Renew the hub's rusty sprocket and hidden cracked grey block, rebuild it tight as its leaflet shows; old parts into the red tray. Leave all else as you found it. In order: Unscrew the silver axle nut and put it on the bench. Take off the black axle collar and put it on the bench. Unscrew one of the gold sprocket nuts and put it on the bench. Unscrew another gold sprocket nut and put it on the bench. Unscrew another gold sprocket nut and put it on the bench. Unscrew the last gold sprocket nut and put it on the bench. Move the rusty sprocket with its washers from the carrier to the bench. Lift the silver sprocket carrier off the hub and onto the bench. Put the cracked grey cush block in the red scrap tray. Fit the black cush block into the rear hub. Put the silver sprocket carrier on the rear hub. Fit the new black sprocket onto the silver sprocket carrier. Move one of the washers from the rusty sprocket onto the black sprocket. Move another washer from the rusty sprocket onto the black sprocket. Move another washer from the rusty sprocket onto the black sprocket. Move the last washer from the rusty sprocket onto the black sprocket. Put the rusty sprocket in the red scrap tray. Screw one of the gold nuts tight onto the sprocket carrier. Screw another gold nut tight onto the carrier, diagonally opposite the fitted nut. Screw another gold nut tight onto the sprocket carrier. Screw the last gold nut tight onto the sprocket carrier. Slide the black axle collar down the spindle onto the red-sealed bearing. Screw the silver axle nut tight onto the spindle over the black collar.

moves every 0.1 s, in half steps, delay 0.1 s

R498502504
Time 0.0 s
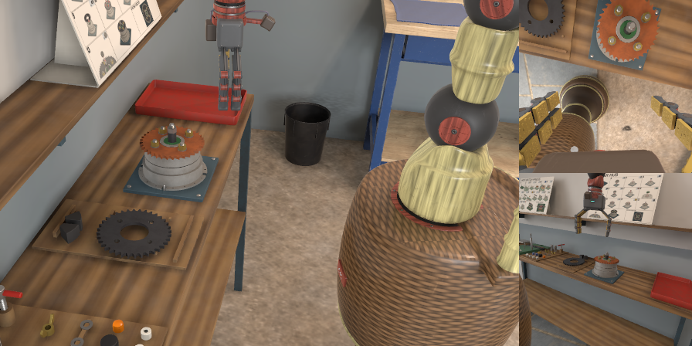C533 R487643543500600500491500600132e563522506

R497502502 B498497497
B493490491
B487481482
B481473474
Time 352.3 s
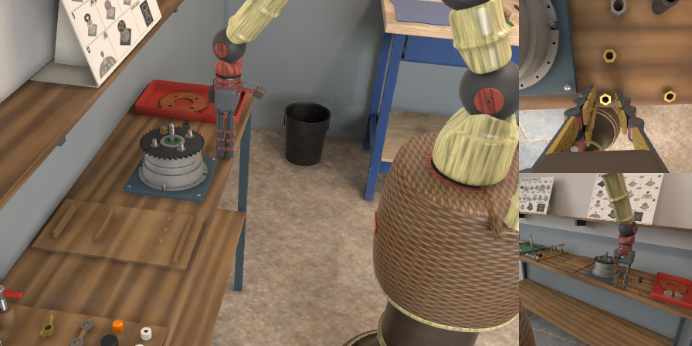C533 R487700585501600500516500599030e546556563

hold
hold
hold
hold
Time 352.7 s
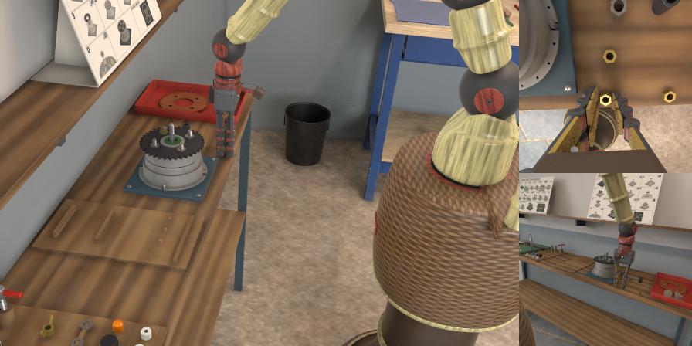C533 R487700585501600500516500599017e546556563

hold
hold
R497504502500500500493
R497504502500500500504
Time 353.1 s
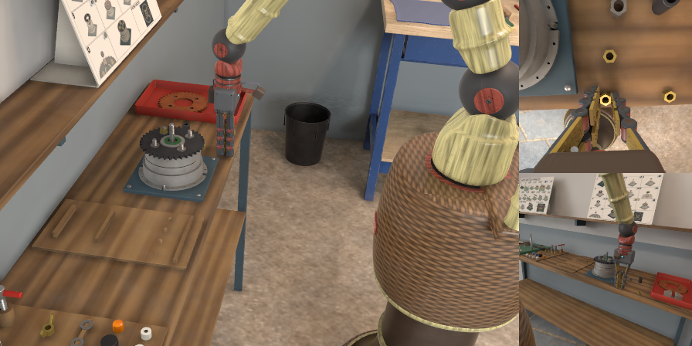C533 R487700585500600500516500599017e546556563

hold
hold
R498504504499500498500
hold
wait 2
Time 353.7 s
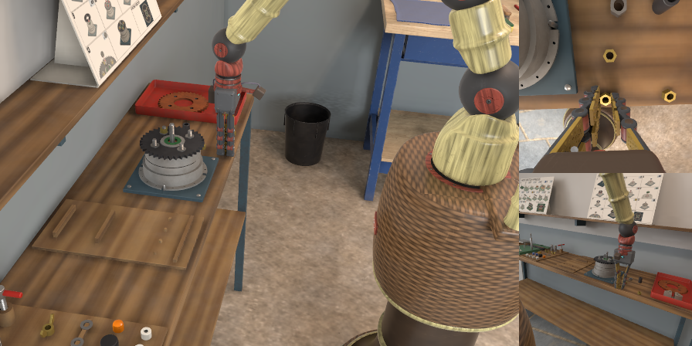C533 R487700585501600500516500599016e546556563

R497496502
R497486502
R495472503500498500500
R496462500500494500500
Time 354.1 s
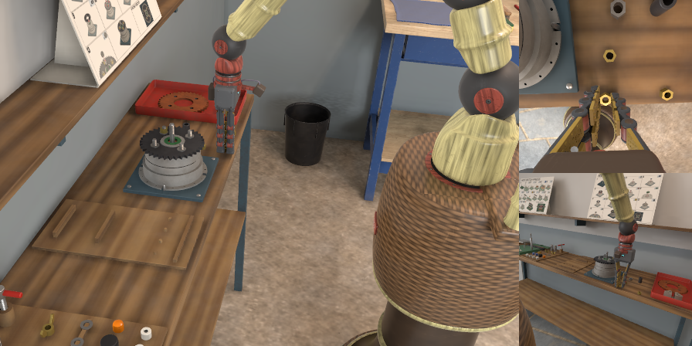C533 R487695585500600500515500599016e548554562

R489454490499476498500
R481450481499452498500
R474450469499426498500
R469452460500408500500
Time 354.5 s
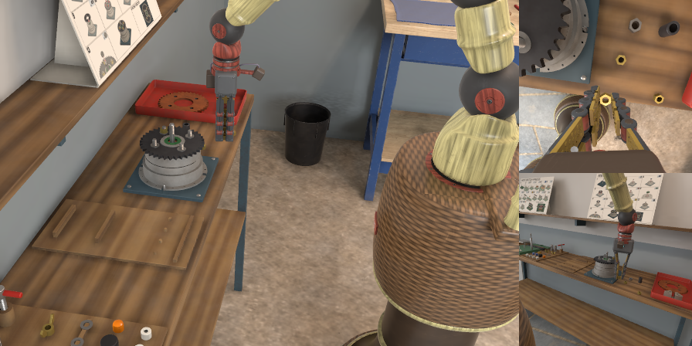C533 R484684580500600500481500598016e551548558

R467452457500400500500
R467452457499398498500
R465454458499398498500
R467462457500398500500
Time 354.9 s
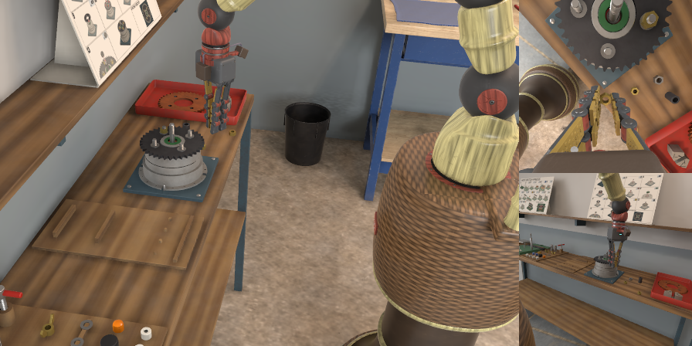C533 R478673570500600501418500558016e552543552

R467470457500398500500
R466480455499400498500
R462490448499410498500
R458498441498426501500
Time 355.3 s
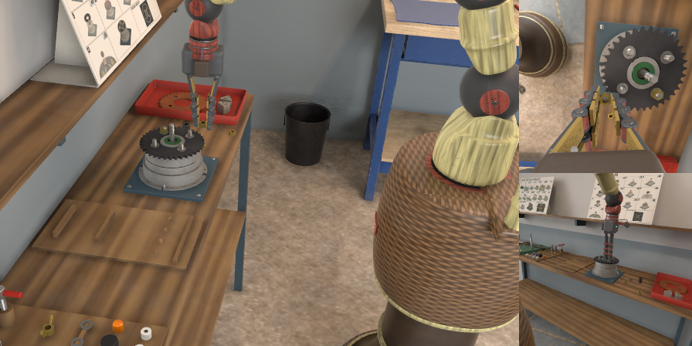C533 R471668560500600501401500488016e551542546

R456502435498452501500
R456504438498476501500
R467508457
R480512479
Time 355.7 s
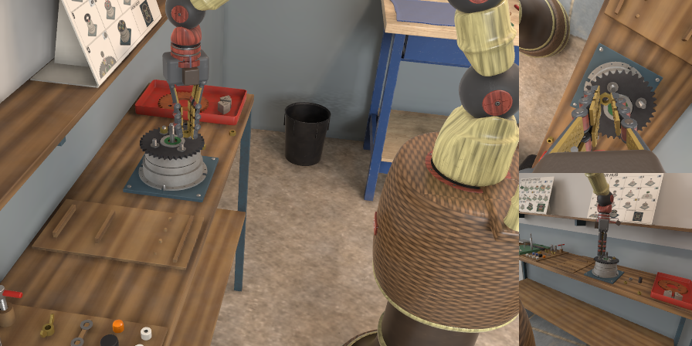C533 R463668547500600501406500465016e547544541

R492508495
R497506502
hold
hold
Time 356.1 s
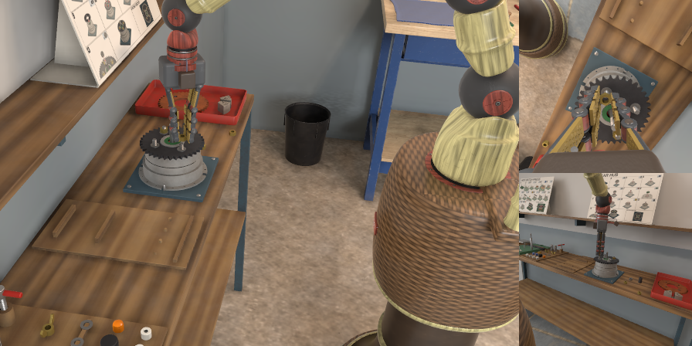C533 R462669546499600500406499465016e546545541

hold
hold
R497506502
R497508502
R494510501
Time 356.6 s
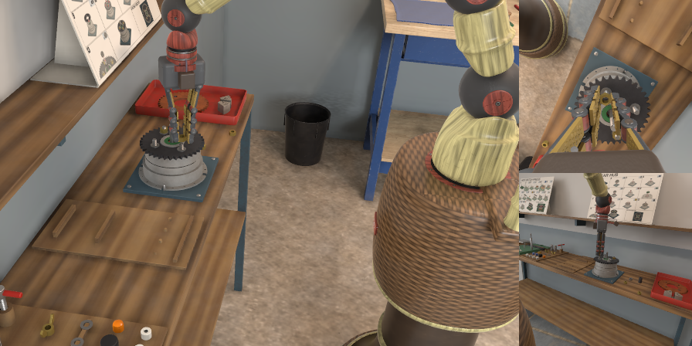C533 R462669546499600500406499465016e546545541

R494512501500498500500
R494512501501498497500
R497514502
R495514503
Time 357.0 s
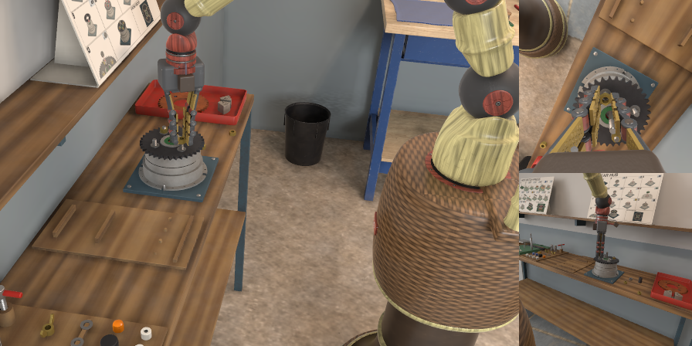C533 R462671546500600500407500464016e545546540

R495514503499500498500
R497514502
R497514502
R497512502
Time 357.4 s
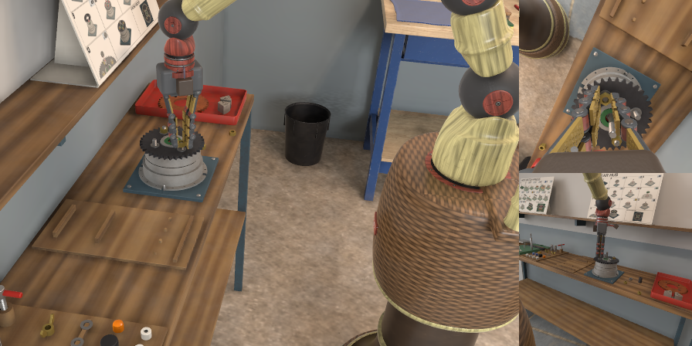C533 R462673546501600500407501464016e543548541

hold
hold
R497506502500546500500
R497506502500594500500
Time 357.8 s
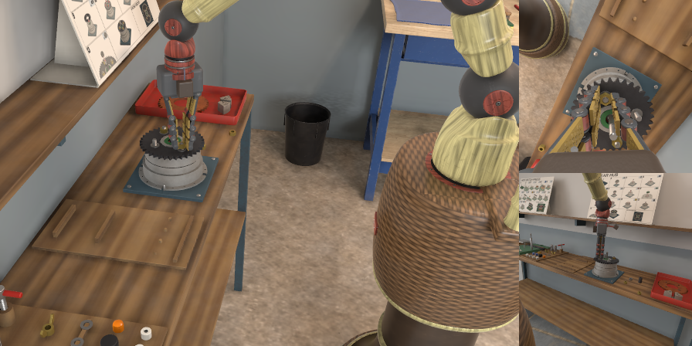C533 R462673546501600500405501468016e543548541

R497506502499610498500
R497506502499610498500
R497506502500612500500
R497506502500612500500
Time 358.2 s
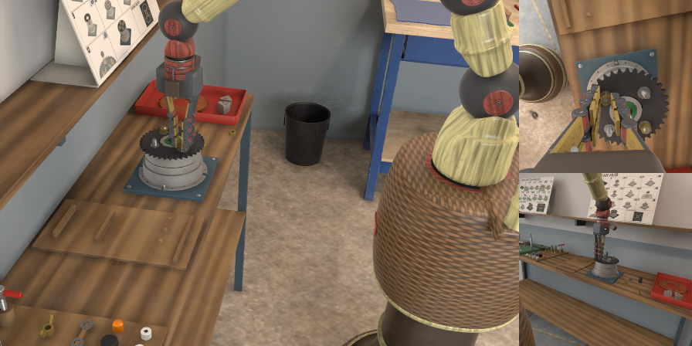C533 R462673546501600500412501548016e543548541

R497506502497610499500
R497506502497610499500
R497506502500612500500
R496506500500612500500
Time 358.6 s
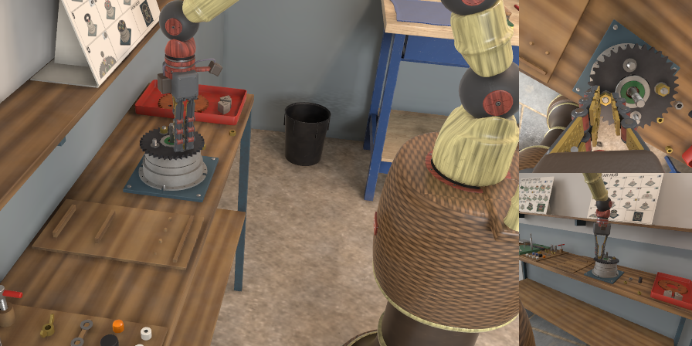C533 R462674546500600499487501599016e544548541

R495506503499610498500
R495506503499610498500
R495506503500612500500
R497506502500612500500
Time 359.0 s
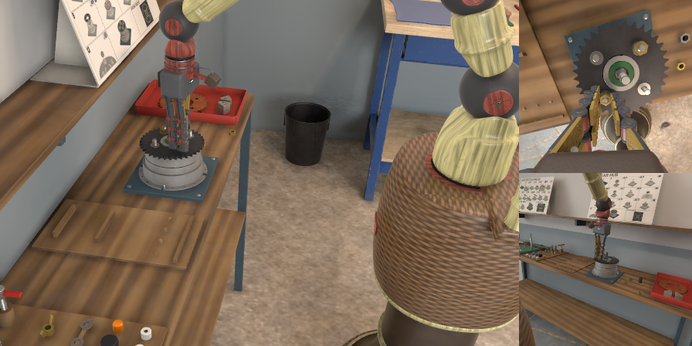C533 R462674546500600499557500582016e543548541

R495506503500610500500
R495506503500610500500
R495506503500612500500
R495506503500612500500
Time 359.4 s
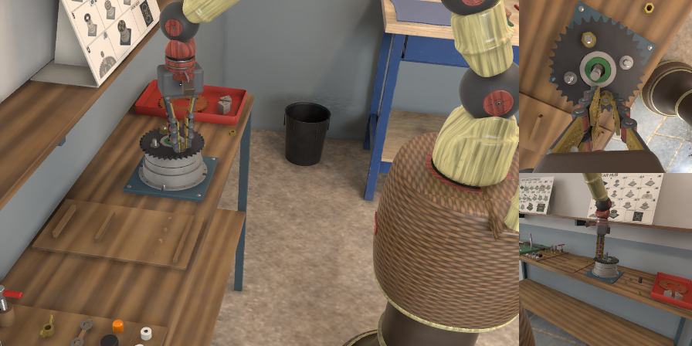C533 R462674546500600500599500513016e543548541

R497504502500610500500
R497504502500602500500
R497504502500564500500
R495504503500524500500
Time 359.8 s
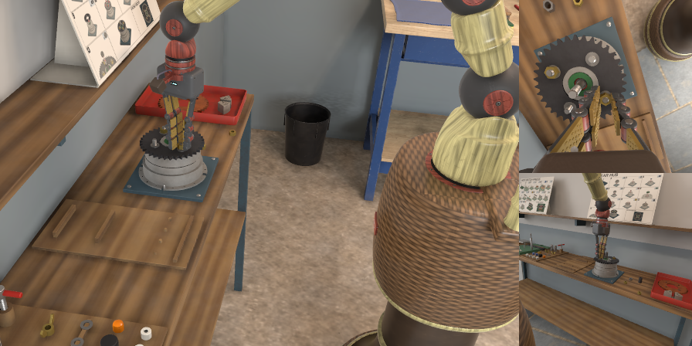C533 R462674546500600500580500440016e544547541

hold
hold
R495504503500500500510
R495504503500500500508
hold
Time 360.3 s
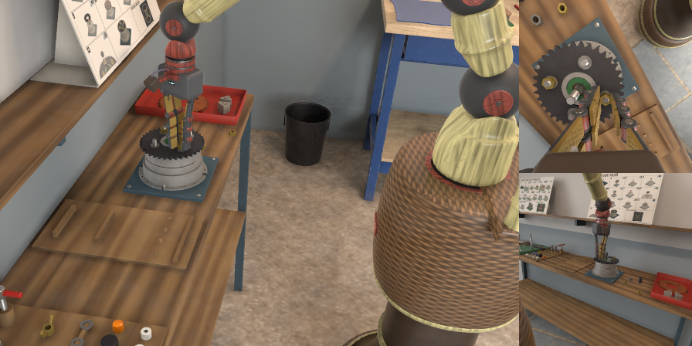C533 R462674546500600500577500437016e544548541

R497504502500492500500
R497504502500454500500
R498504501500412500500
R498504501500392500500
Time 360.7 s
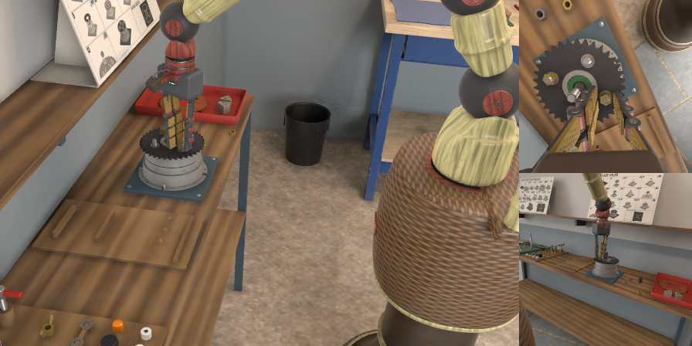C533 R462674546499600500590500457025e544547541

R498504501500388500500
R498504504500388500500
R498504504500390500500
R498504504499390498500
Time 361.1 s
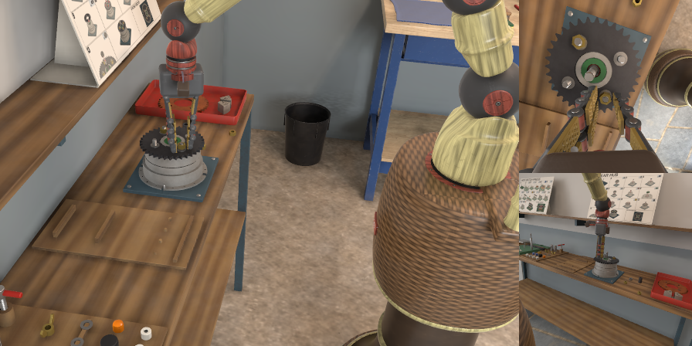C533 R462674545499600499592501538025e544547541

R497504502501390497500
R495504503500390500500
R497504502500388500500
R498504504500388500500
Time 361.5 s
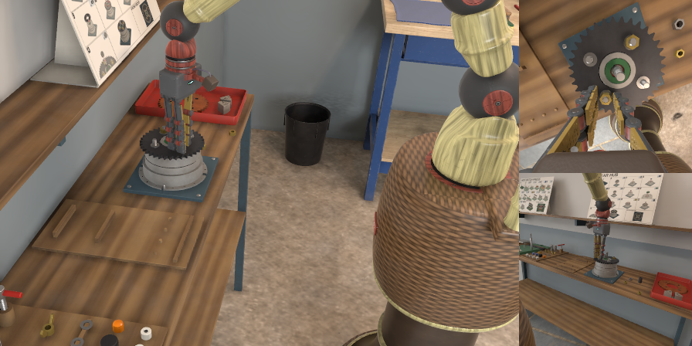C533 R462674546500600499524501597025e544547541

R498504504500390500500
R496504505500390500500
R495506503502388499500
R495506503502388499500
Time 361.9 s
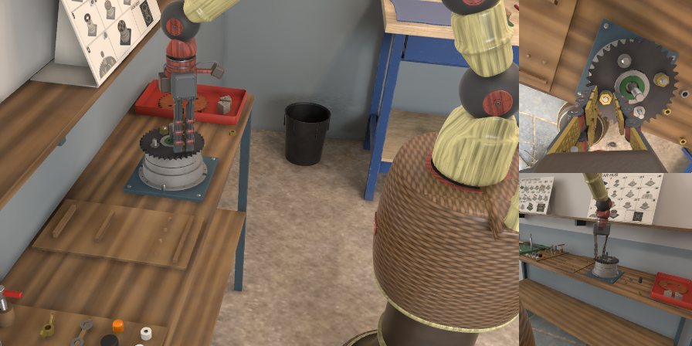C533 R462674546500600499453501588025e544548541

R495504503500390500500
R495504503499390498500
R495504503500390500500
R497504502500390500500
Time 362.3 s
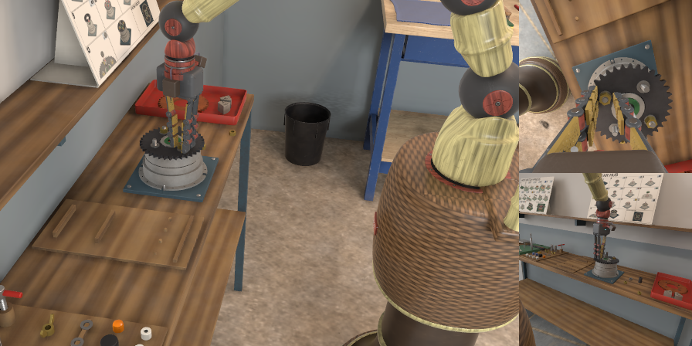C533 R462674546501600499403501524025e543548541

R497504502500396500486
R497504502500434500500
hold
hold
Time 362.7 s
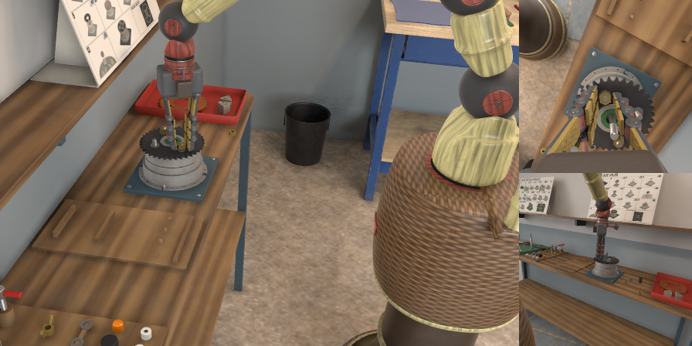C533 R462674546500600500407500464023e543548541

R495504503499508498500
R497504502499546498500
R497504502500588500500
R497504502500608500494
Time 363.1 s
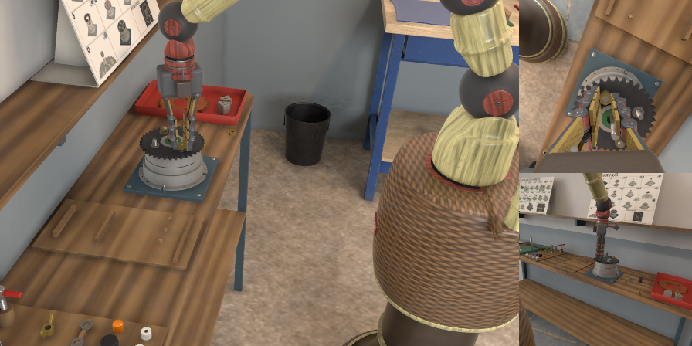C533 R462674546501600499401501487016e543548541

R497504502499612498500
R497504502499612498500
R497504502499610498500
R496504500500610500500
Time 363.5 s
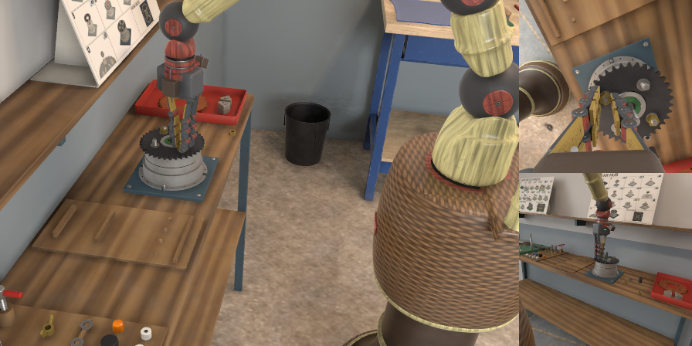C533 R462674546500600499424501565016e543548541

R496504500500612500500
R496504500499612498500
R496504500499610498500
R496504500500610500500
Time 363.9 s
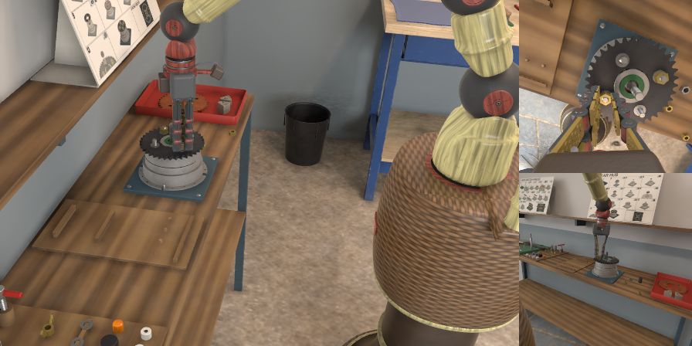C533 R462674546501600499498501600016e543548541

R496504500498612501500
R496504500498612501500
R496504500500610500500
R494504501500610500500
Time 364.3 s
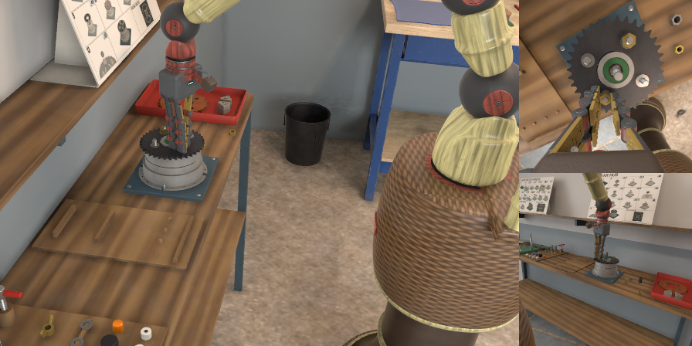C533 R462674545500600499573501569016e544548541

R494504501498612501500
R494504501498612501500
R494504501500612500500
R494504501500610500500
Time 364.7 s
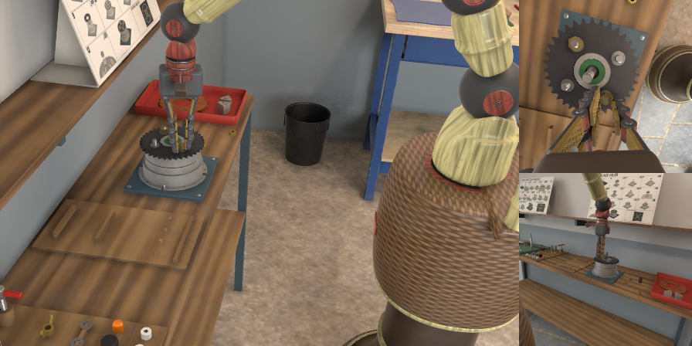C533 R462674545500600500600500492016e543548541

R494504501500602500500
R495504503500566500500
hold
hold
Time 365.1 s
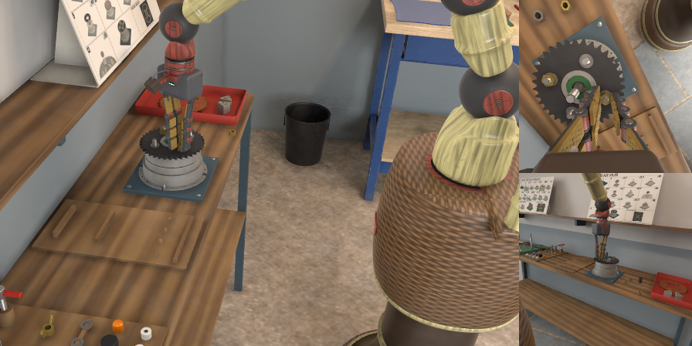C533 R462674545500600500578500437016e543548541

hold
R495504503500500500510
R495504503500500500508
hold
R495504503500492500500
R497504502500454500500
R497504502498412501500
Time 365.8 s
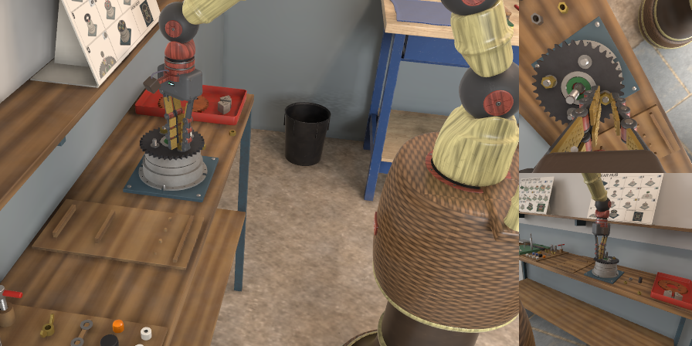C533 R462674545500600500581500442016e543548541

R497504502498392501500
R497504502500388500500
R498504504502388499500
R498504504500388500500
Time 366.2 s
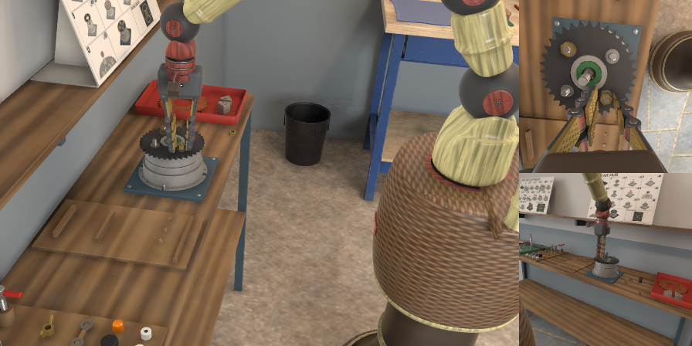C533 R462674545499600500596501528024e544548541

R499504503500390500500
R499504503500390500500
R497504502500388500500
R496504505499388498500
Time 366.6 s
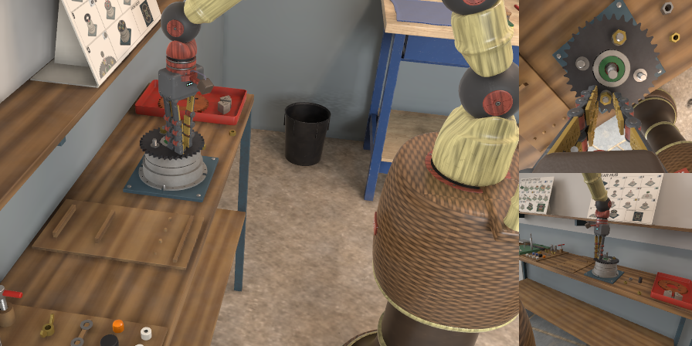C533 R462674545499600499543501590024e544547541

R496504505501390497500
R495504503500390500500
R497504502500390500500
R498504504500390500500
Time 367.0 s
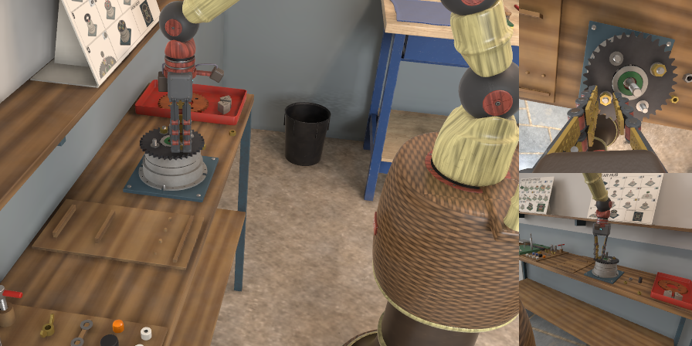C533 R462674546500600499462501593024e543548541

R498504504500388500500
R495506503500388500500
R495506503500390500500
R495504503500390500500
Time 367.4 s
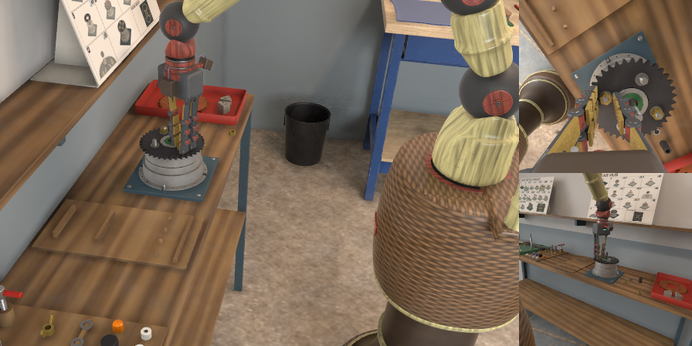C533 R462674546500600499410501543024e543548541

R495504503500390500500
R497504502500396500487
R497504502502434499500
hold
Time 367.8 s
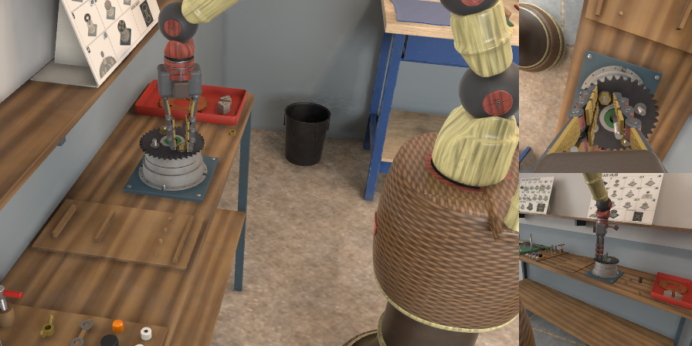C533 R462674546501600500405500468024e543548541

hold
R497504502500508500500
R497504502498548501500
R497504502497590499500
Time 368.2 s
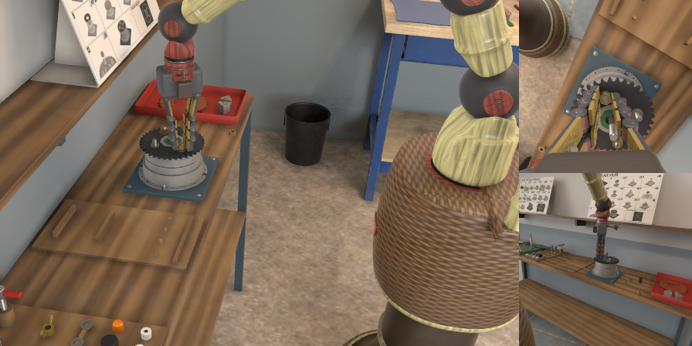C533 R462674546501600500404501471017e543548541

R498504504499608498500
R498504504501610497500
R499504503500610500494
R498504501500612500500
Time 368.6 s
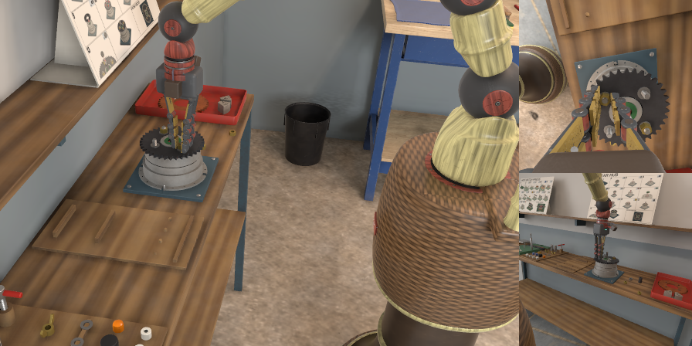C533 R462674546501600499412501548016e543548541

R498504501499612498500
R498504501499610498500
R497504499499610498500
R497504499499610498500
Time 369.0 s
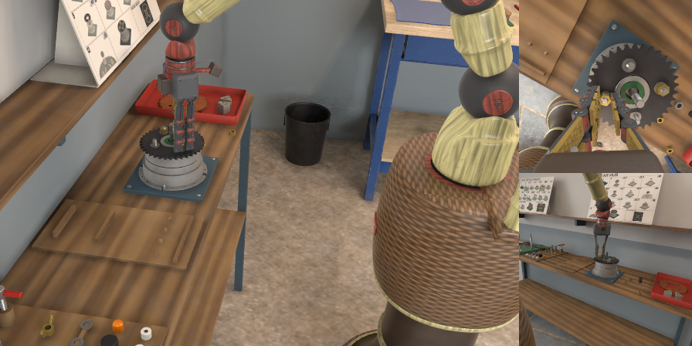C533 R462674546500600500477500597016e544548541

R497504499497612499500
R497504499497612499500
R496504498499610498500
R496504498500610500500
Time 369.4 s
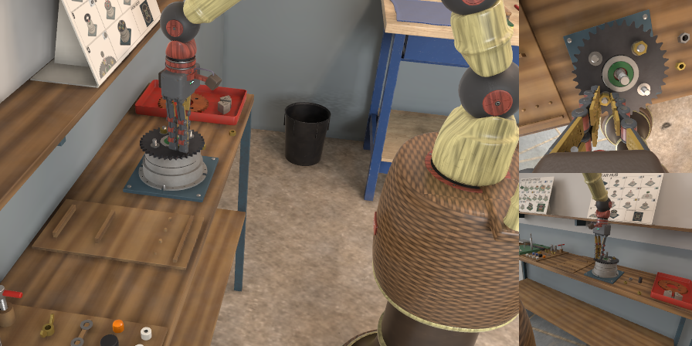C533 R462674546500600499557501582016e544548541

R495504499498612501500
R495504499498612501500
R493504500497610499500
R493504500498610501500
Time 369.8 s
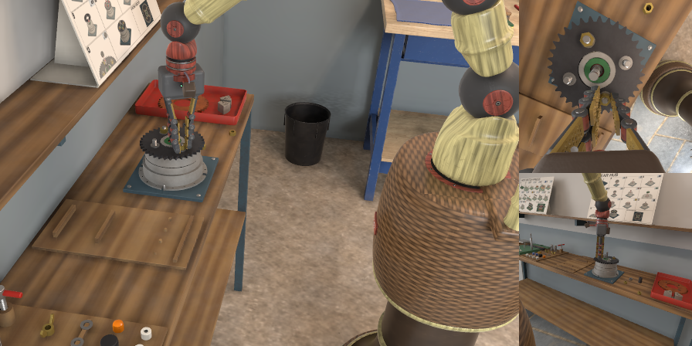C533 R462674546500600500600500502016e544548541

R493504500498612501500
R491504501500604500500
R491504501500564500500
R491504501498524501500
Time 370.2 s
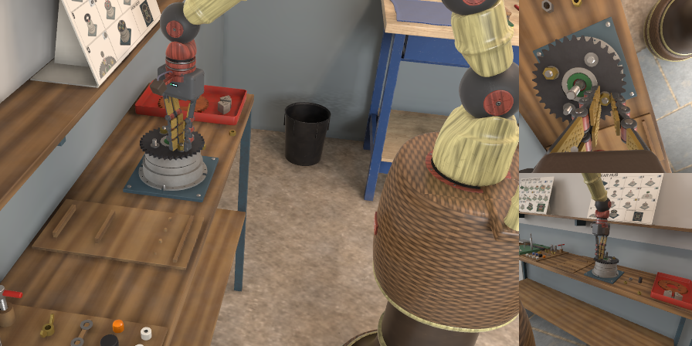C533 R462674545500600500580500440016e543548540

R491504501498504501500
hold
R498504504500500500500
hold
